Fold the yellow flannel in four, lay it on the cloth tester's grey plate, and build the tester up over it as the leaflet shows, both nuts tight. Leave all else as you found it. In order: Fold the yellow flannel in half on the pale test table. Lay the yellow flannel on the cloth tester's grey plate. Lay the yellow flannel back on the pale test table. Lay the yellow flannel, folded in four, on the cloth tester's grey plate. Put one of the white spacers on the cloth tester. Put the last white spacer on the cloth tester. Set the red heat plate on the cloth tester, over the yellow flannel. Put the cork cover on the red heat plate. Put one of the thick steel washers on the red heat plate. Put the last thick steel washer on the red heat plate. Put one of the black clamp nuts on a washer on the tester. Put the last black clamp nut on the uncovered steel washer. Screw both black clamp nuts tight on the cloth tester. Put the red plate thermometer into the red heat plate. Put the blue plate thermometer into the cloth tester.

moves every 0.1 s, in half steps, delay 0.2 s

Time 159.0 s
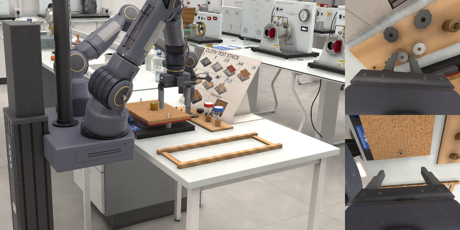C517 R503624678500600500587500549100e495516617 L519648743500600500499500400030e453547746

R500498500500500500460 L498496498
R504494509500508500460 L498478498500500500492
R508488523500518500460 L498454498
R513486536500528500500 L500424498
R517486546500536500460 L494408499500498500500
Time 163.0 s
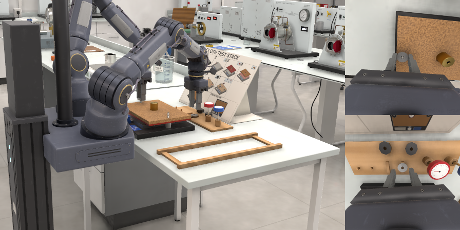C517 R526640733500600500556500417036e496551667 L468633740500600500549501413030e414518737

L500508498
L500508498
L499508496
hold
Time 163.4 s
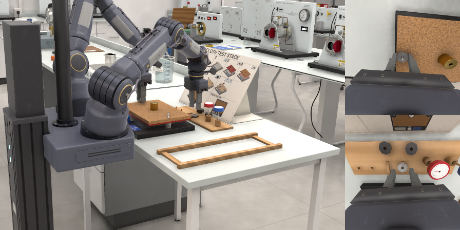C517 R526640733500600500556500417036e496551667 L468635740500600500549500413030e415518738

hold
hold
R497516496500498500509
R497534494
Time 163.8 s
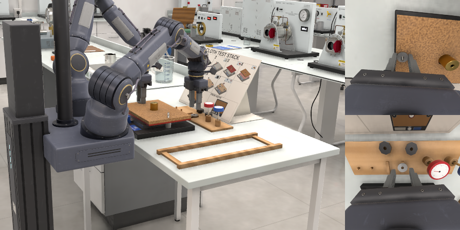C517 R526640733500600500556500417036e496551667 L468637740500600500549500413029e416519739

R497538496
R499532496
R500516498
hold
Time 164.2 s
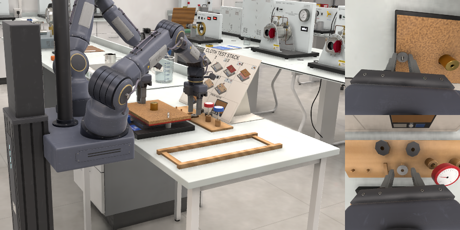C517 R526646733500600500557500418045e497554668 L468637740500600500549500413029e416519739

R498498498
R498500498500500500477
hold
R499498496
hold
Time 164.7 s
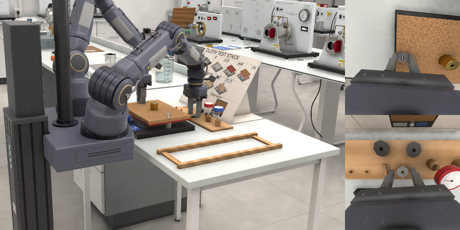C517 R526648733500600500557500418045e497555668 L468637740500600500549500413029e416519739

hold
R500498498
R500494498
R500472498500500500491
R500446498
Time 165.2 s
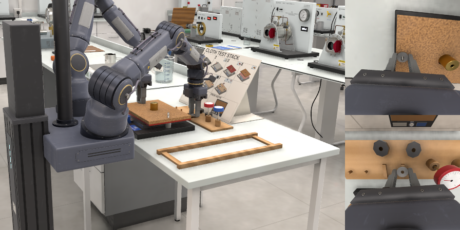C517 R526648733500600500557500418030e497555668 L468637740500600500549500413029e416519739

R497414496
R495398493500496500500
R488410480500484500500
R481442465500472500500
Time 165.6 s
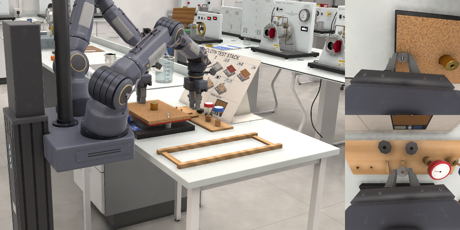C517 R526638733500600500557500418030e496550666 L468637740500600500549500413029e416519739

R476472456500464500500
R473490454500462500500
R473498454500460500500e509470462
R475498454500462500500 L500498498500500500512
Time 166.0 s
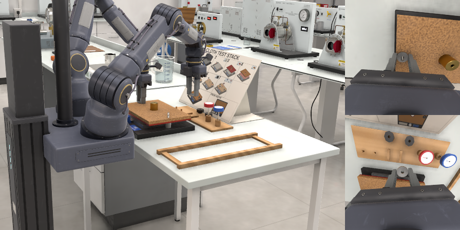C517 R522624727500600500571500430030e494538658 L468637740500600500549500413029e416519739

R476500456498462500500
R474498456498460500500 L500494498
R476498456500460500500 L500474498
R474498458500462502500 L504452497500498500506
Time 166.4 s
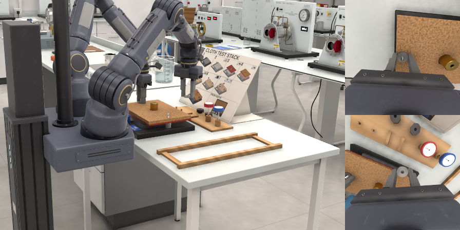C517 R517624718501600500588500453030e495531650 L468637740500600500549500413029e416519739

R474498456500462500500 L532440496500494500500
R476498458500462500500 L564446494500490500500
R478500457500460500500 L590466491500488500500
R476500458500460500500 L606486491500484500500
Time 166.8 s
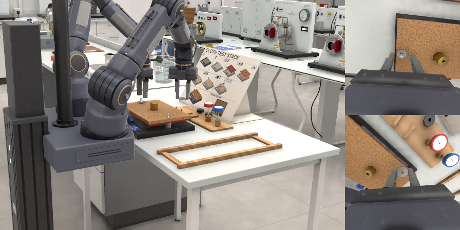C517 R511624709500600500598500481030e495526642 L471628740500600500551500414045e413517736

R476498458500462500500 L608498490500482500500e583536517
R474498456498462500500 L610498490500482498500
R474498456498462500500 L610498490502484498500
R474498456500462500500 L608498492502484498500
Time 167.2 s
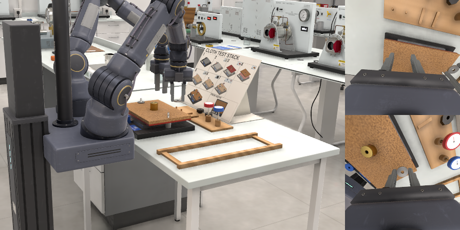C517 R506624700500600500599500511030e496523635 L492624738499600500560500420045e427522738

R473502454500462500500 L610500492500482498500
R474508456500464500500 L610500492500482498500
R482524471500476500500 L608500490500484500500
R491536485500488500500 L606506493502484500500
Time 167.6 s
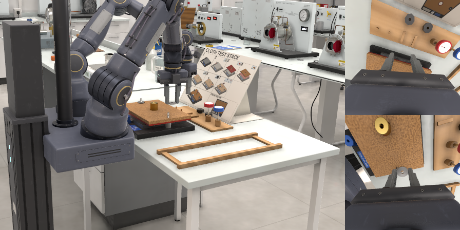C517 R500624691501600500592499539030e495519627 L517624737500600500570500429045e446531737

R497528496 L582538495502486498500
R498510498 L554568496500492498500
L526570499500496498500
L506552501
